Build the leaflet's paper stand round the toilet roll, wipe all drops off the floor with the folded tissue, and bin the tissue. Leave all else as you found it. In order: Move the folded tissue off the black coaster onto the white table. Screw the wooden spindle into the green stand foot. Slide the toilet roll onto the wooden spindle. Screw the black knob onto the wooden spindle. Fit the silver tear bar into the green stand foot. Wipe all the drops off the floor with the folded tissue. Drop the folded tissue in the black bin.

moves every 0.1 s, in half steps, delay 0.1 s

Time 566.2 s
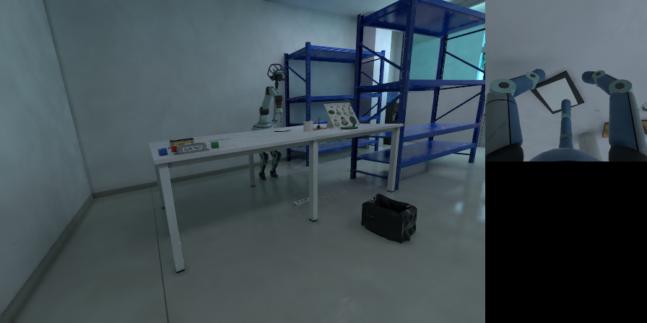C513 R603521851500600501599500484060t500459647i532518647m468518647e589426931

Rt500508498i486492496m514492496
Rt500505500i499500500m501500500
Rt500512498i489494496m511494496 B501498501
Rt500501501i506504502m494504502 B504492505
B509483511
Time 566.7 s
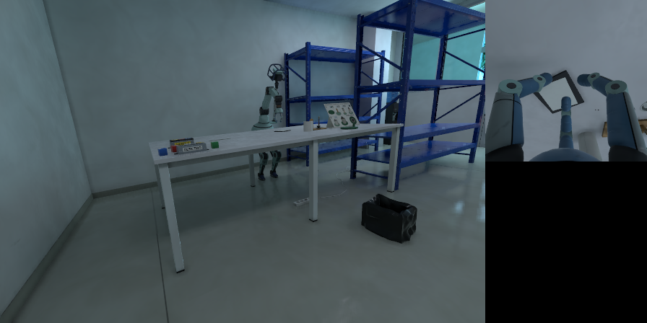C513 R603520851500600500599500485040t500469645i523513645m477513645e589426930

B513476515
B515472518
Rt500499500 B516470519
B515470519
B513474516
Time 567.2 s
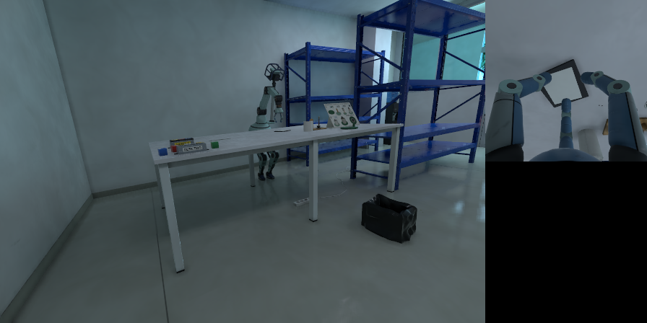C513 R601521839500600500600500491054t500465647i530518647m470518647e582426918

B511480513
B507487508
hold
hold
hold
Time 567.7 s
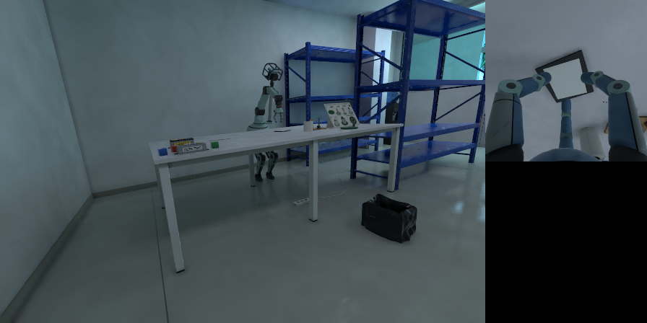C513 R600521835500600500600500494054t500465647i530518647m470518647e579426913

hold
hold
hold
hold
R506518486
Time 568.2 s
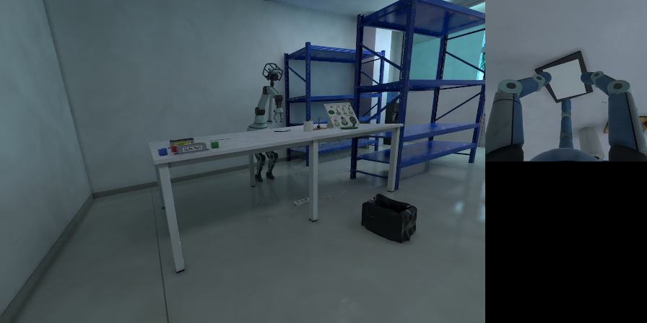C513 R600521835500600500600500494054t500465647i530518647m470518647e579426913

R513536471
R519552457
R522560454
R518562464
R510558476
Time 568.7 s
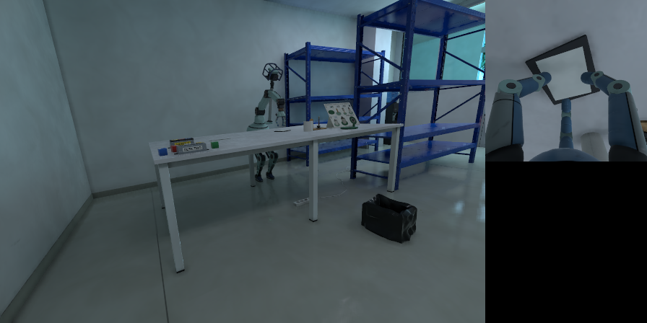C513 R605534825500600501600500494054t500465647i530518647m470518647e582441903

R503546489
R502532496
R500516500
hold
hold
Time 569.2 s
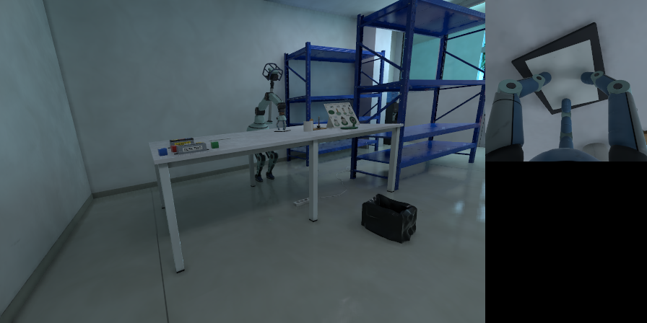C513 R606542824500600500600500494054t500465647i530518647m470518647e583446901

hold
R500502500
R500504500
R500506500
R500508500
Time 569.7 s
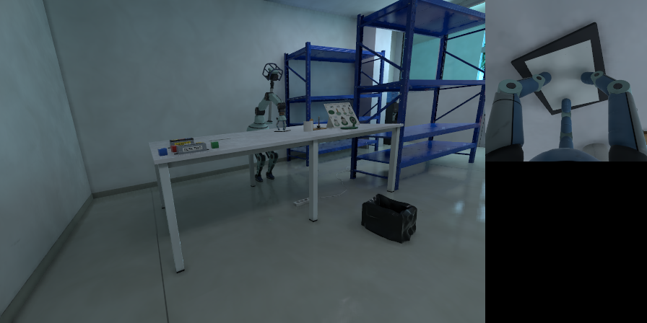C513 R606542824500600500600500494054t500465647i530518647m470518647e583446901

R500508500
R500510500m499500500
hold
hold
R499508501
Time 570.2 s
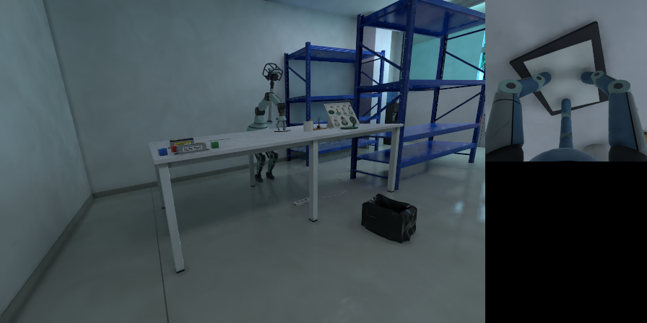C513 R606543824500600500600500494054t500465646i530517647m470517646e583446901

hold
hold
hold
hold
hold
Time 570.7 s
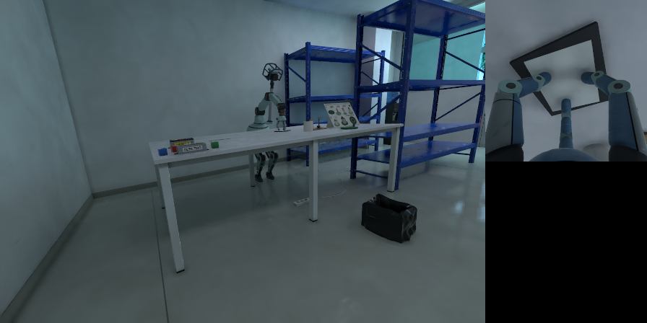C513 R606543824500600500600500494054t500465646i530518647m470518646e583446901

Rm499500501
Rt500505500i496497500m503498500
Rm504498500
Rt500505500i496497500
Rt500505500i495497500m504498500
